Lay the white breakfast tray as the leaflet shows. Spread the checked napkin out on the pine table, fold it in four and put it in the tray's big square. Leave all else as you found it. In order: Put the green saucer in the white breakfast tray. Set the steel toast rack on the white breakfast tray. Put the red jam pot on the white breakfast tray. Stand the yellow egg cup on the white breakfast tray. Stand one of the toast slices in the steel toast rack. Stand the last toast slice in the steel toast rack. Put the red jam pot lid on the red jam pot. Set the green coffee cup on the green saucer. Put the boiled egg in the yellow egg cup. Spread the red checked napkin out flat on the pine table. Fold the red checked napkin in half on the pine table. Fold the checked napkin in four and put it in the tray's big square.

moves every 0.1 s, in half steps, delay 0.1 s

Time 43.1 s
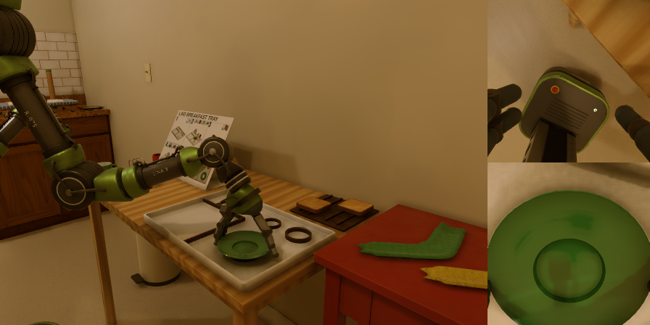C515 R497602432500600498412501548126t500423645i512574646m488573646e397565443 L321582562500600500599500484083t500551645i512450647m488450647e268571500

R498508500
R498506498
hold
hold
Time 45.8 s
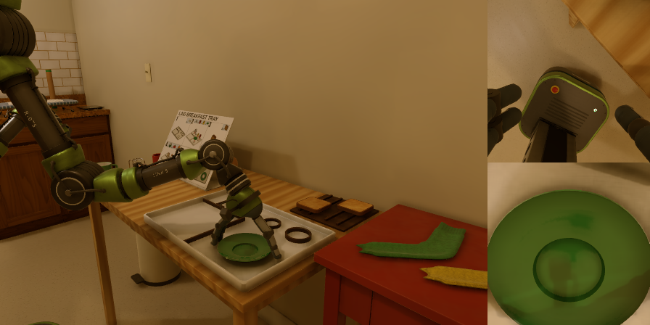C515 R497603433501600498412501548126t500416640i512583641m488583642e397565443 L321582562500600500599500484083t500551645i512450647m488450647e268571500

R498448498
R498446498
R498454500
R498466500
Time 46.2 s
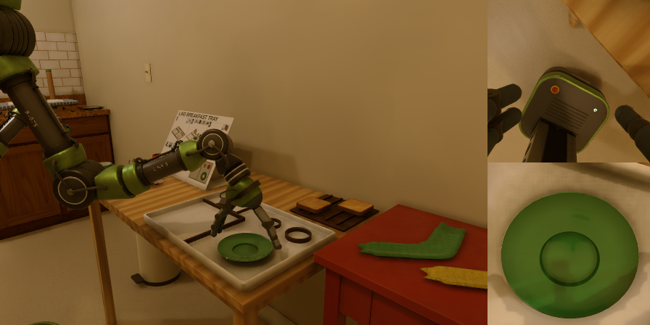C515 R497596432501600498412501548126t500416640i512583641m488583642e398564443 L321582562500600500599500484083t500551645i512450647m488450647e268571500

hold
hold
hold
hold
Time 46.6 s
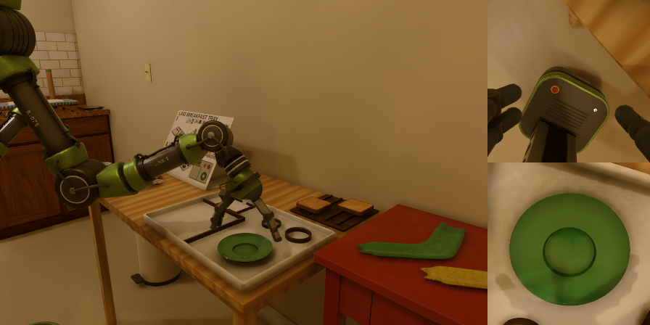C515 R497592432501600498412501548126t500416640i512583641m488583642e400564443 L321582562500600500599500484083t500551645i512450647m488450647e268571500

hold
Rt500501501i500498501m500499501
Rt500504503i500496503m500496503
Rt500507504i500493504m500493504
Rt500508504i500492504m500492504
Ri500494503
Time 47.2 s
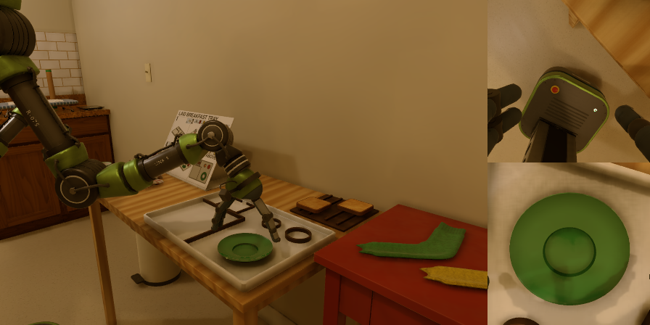C515 R497592432501600498412501548126t500421643i512579644m488578645e400564443 L321582562500600500599500484083t500551645i512450647m488450647e268571500

hold
hold
hold
R489496508t500505500i500495500m500495500
R482496522500498500500t500513500i500487500m500487500
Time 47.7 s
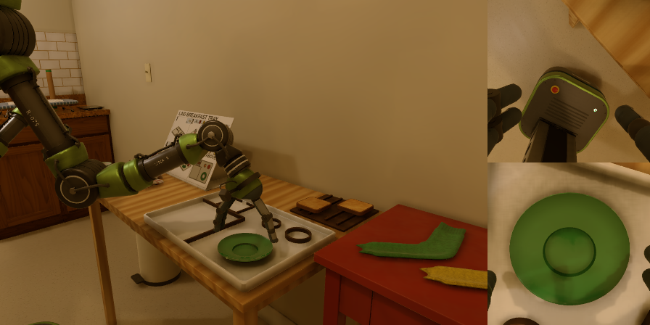C515 R497592432501600498412501548126t500425645i512574646m488574646e400564443 L321582562500600500599500484083t500551645i512450647m488450647e268571500

R466494546500496498500t500512500i500488500m500488500
R452492567500492498500t500512500i500489500m500489500
R436490588500490498500t500512500i500488500m500488500
R425488603500488498500t500512500i500488500m500488500
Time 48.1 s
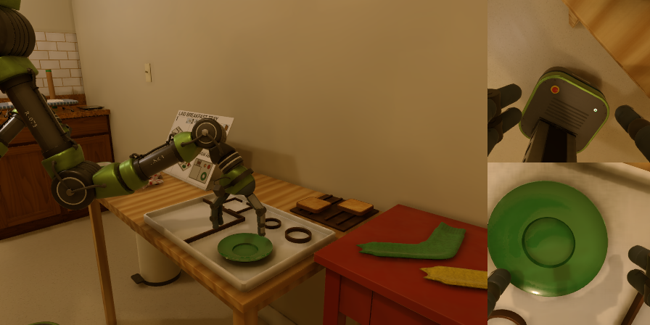C515 R493592440501600498411502545102t500440646i512559647m488559647e396565444 L321582562500600500599500484083t500551645i512450647m488450647e268571500

R419490612500486500500t500511500i500489500m500489500
R415488615500486500500t500503500i500498500m500498500
R416488617500484500500t500502500i500498500m500498500
R416488617500484500500t500502500i500498500m500498500
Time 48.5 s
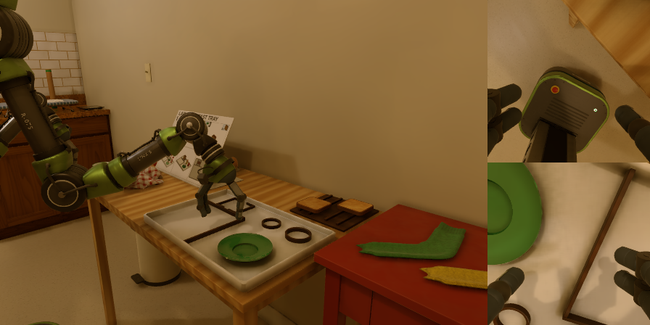C515 R481590458502600497408503539081t500451646i512549647m488549647e386568448 L320582562500600500599500484083t500551645i512450647m488450647e268571500

R416490619500484500500t500506500i500495500m500495500
R416490617500486500500t500501500i500499500m500499500
R416490617502484498500t500505500i500496500m500496500
R416490617502484498500t500499500i500501500m500501500
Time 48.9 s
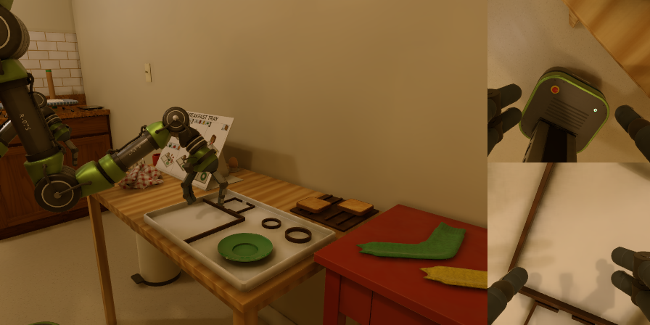C515 R468588477503600497405504531075t500454646i512546647m488546647e379569451 L320582562500600500599500484083t500551645i512450647m488450647e268571500

R416492619502484500500i500501500m500501500
R416490619500484500500i500501500m500501500
R416492619500484500500
R416492617500482500500
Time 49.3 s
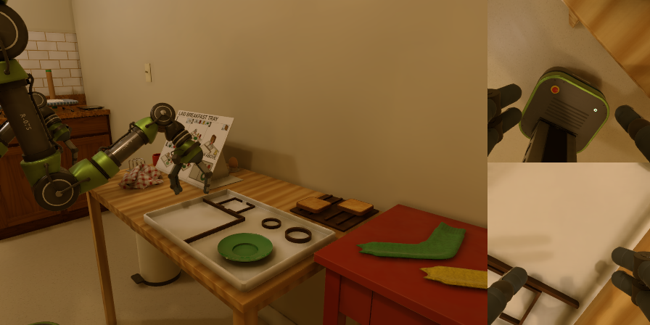C515 R455587497505600497403505522075t500454646i512546647m488546647e375570453 L320582562500600500599500484083t500551645i512450647m488450647e268571500

R416492617502482500500
R416492617502482500500
R416492617502482498500
R416492617502480498500
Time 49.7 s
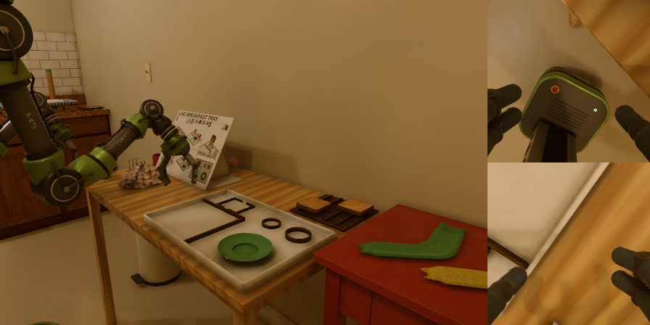C515 R442586516506600498401506512075t500453646i512546647m488546647e374569457 L320582562500600500599500484083t500551645i512450647m488450647e268571500

R416492617502480498500
R416492617502480500500
R418492619502480500500
R418492619502480500500
